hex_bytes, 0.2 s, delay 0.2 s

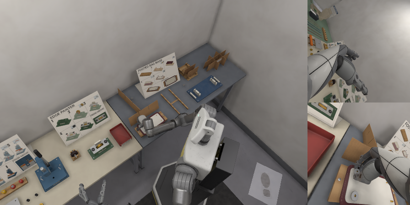R -35 1689 868, 0 100 0, -41 0 91, 15, tips 16 34 134, 27 65 135, 7 64 135, -11 47 60. L -272 1248 278, -19 -17 97, 98 -2 19, 104, tips 9 10 133, 25 -112 135, 7 -113 135, -11 -113 131. Base. Camera 1735, 4 84 54, 100 -4 0

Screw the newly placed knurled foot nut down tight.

7FC7FD8008037FF24EC7E7F77CC8037F88347FF8008478028007FC81C802805805800800800000800800800800800800800800800800800800800800800
